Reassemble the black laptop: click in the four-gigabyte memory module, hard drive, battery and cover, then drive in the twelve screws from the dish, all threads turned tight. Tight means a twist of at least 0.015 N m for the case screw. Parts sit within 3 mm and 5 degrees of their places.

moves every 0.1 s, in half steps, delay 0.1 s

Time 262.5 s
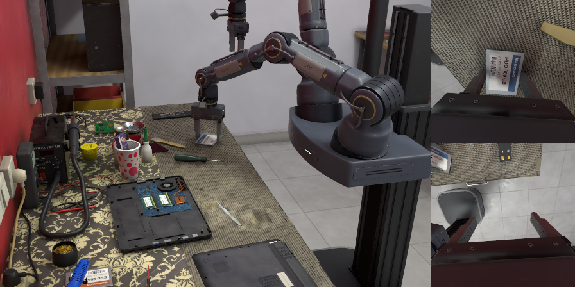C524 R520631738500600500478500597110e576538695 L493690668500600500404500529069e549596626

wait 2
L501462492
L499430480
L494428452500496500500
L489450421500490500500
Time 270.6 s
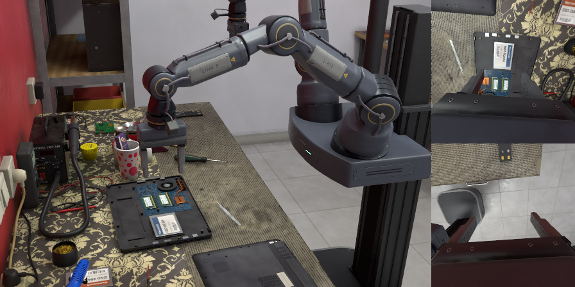C524 R520631738500600500478500597110e576538695 L467648525500600500404500471076e538570553

L502468500
hold
hold
hold
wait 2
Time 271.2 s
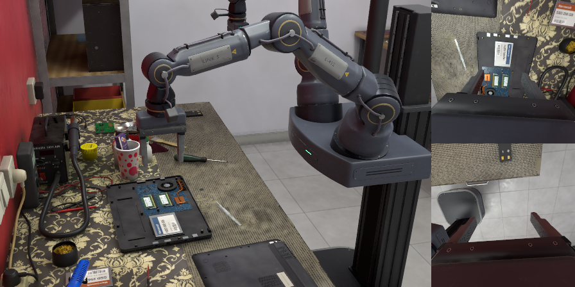C524 R520631738500600500478500597110e576538695 L467644525500600500404500471076e538569553

B506505500
B517513500
B529522500
B538529500
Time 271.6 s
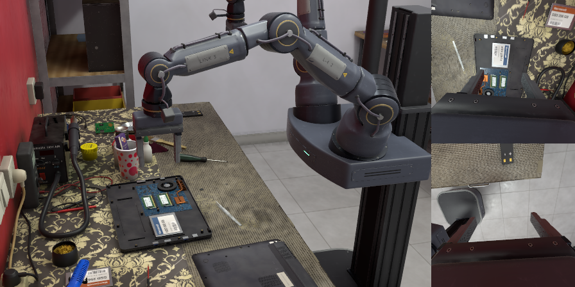C524 R515631732500600500478500597110e571538688 L462644519500600500404500471076e533569546

B543534499
B546536499
B545535500
B541532500
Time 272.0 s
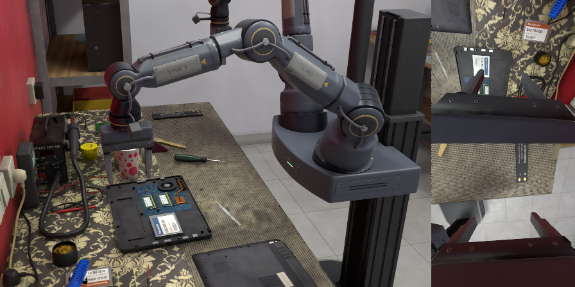C524 R499630713500600500478500597110e555538669 L445644500501600500404500471076e517569527

B534526500
B524519500
B512510500
hold
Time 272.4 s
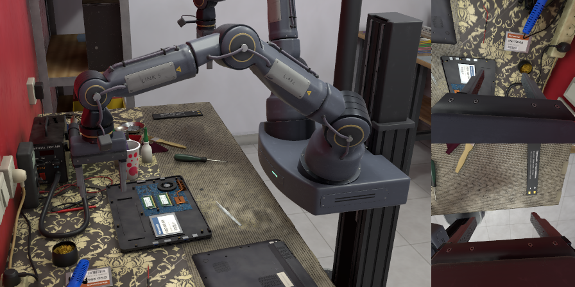C524 R490630701500600500478500597110e547538658 L436644489501600500404501471076e509569516

hold
hold
hold
hold
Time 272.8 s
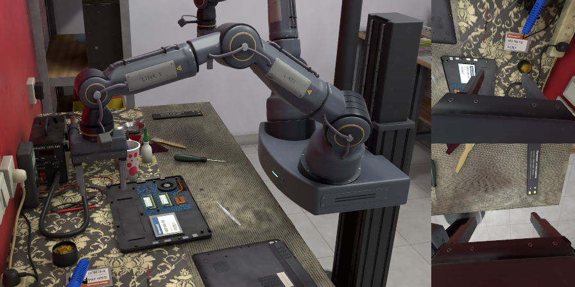C524 R491631702500600500478500597110e547538659 L437644489500600500404500471076e509569517

hold
hold
R484522515500500500460
R466546530500500500460
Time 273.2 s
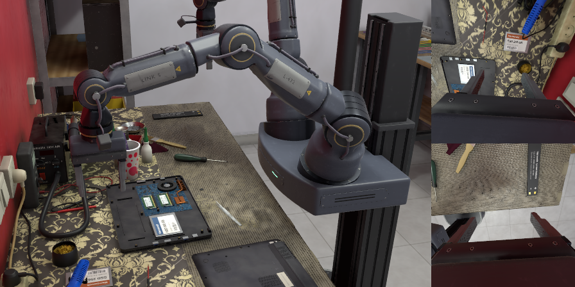C524 R489632703500600500478500597110e545539660 L437644489500600500404500471076e509569517

R454562540500500500460
R452564542
R451566545500498502460
R449568545500498502472
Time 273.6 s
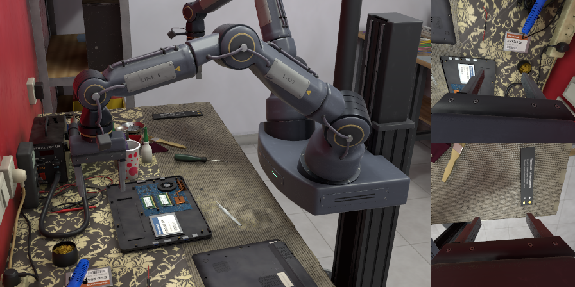C524 R478646712500600499477501597077e530547670 L437644489500600500404500471076e509569517

R449566545
R449566545
R449566545
R450562543502498502500
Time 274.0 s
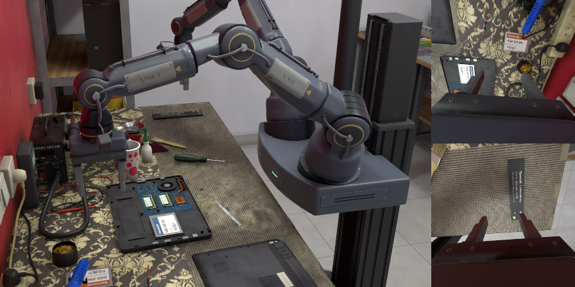C524 R467661722500600499477501597063e517560680 L437644489500600500404500471076e509569517

R454548540
R461530535
R479510520
hold
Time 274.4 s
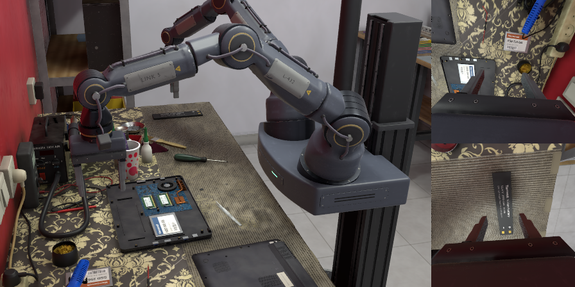C524 R459669730500600500476500597063e510571685 L437644489500600500404500471076e509569516

R502496498
R502498498500500500500
hold
hold
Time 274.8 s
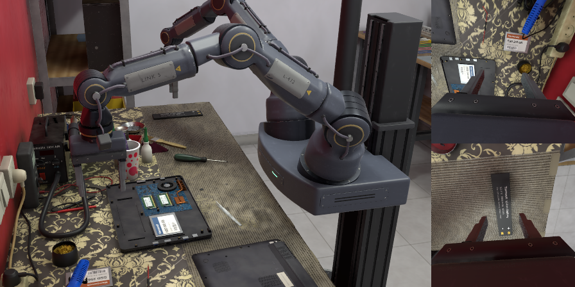C524 R458669730500600500476500597063e510571685 L437644489500600500404500471076e509569516

hold
hold
R504496497
R506494497
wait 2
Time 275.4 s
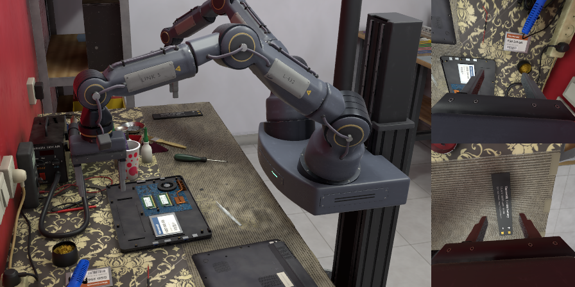C524 R459669729500600500476500597063e510571685 L437644489500600500404500471076e509569517

hold
R502530500
R504562499
R504576499
R504566499
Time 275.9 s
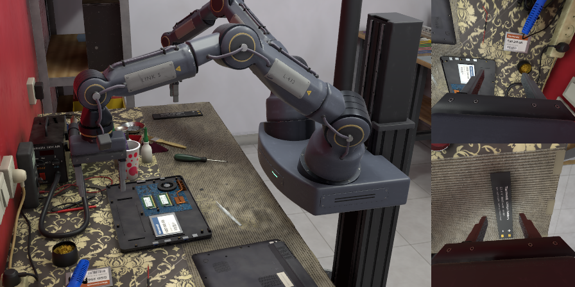C524 R459678730500600500476500597063e508576687 L437644489500600500404500471076e509569517

R504548497
R504530497
R502522500
R502520500
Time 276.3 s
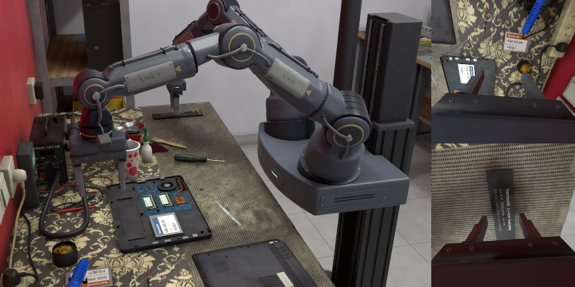C524 R459688729500600500476500597063e506581689 L437644489500600500404500471076e509569516

hold
R502502498
hold
hold
R502464500
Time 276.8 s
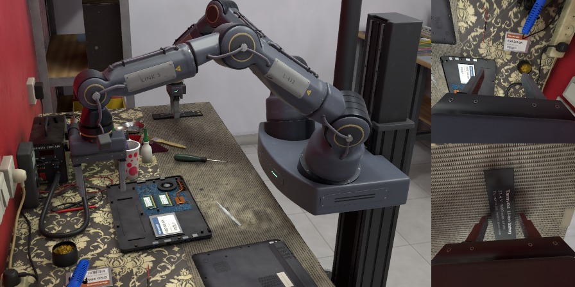C524 R459690729500600500476500597063e506582689 L437644489500600500404500471076e509569516

R502428500
R504406497
R504402497
R502416500
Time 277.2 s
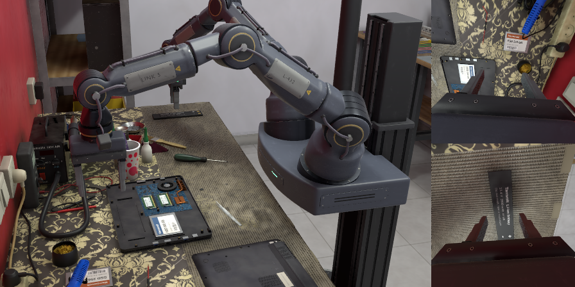C524 R459675729500600500476500597063e510572685 L437644489500600500404500471076e509569516

R500432500
R502462498
R502486498
hold
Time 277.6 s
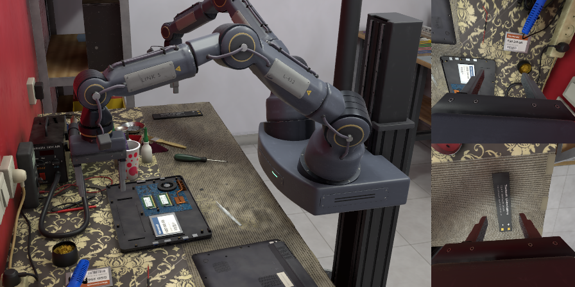C524 R459664729500600500476500597063e512568684 L437644489500600500404500471076e509569517

R502498500
hold
hold
R504536499
R502572498
